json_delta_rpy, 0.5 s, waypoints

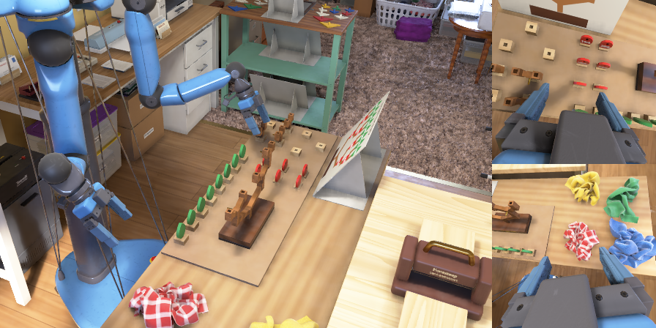R 389 -428 268, 61 16 -78, 26 -97 0, 94. L 475 360 162, 50 -3 -87, 0 -100 3, 92. Base. Camera 1058 -1230 1204, -30 75 -59, 92 39 3

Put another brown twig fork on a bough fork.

{"right": {"position": {"x": 0.0, "y": -0.1, "z": -0.1}}, "left": {"position": {"x": -41.2, "y": 125.7, "z": -61.0}, "rotation": {"roll": 1.9, "pitch": -0.3, "yaw": 0.0}}}
